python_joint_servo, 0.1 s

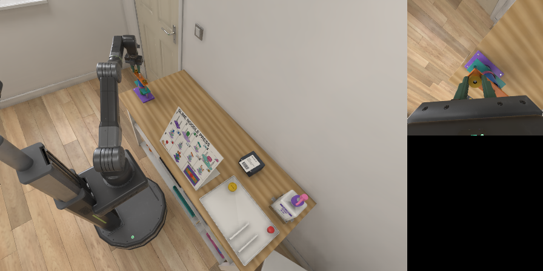R joints -59 71 19 0 90 -166, 500 615 955, 0 0 -100, 72 -70 0, 29. Torso joints 462. Base. Camera 73 -548 1928, 42 38 -83, 78 -61 11
arm.servo_j([-1.035, 1.242, 0.325, 0.001, 1.573, -2.906])
arm.gripper.move(0.029)
torso.move(0.462)
base.move(0.000, 0.000, 0.000)

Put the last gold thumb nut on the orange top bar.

arm.servo_j([-1.035, 1.246, 0.320, 0.002, 1.575, -2.706])
arm.gripper.move(0.018)
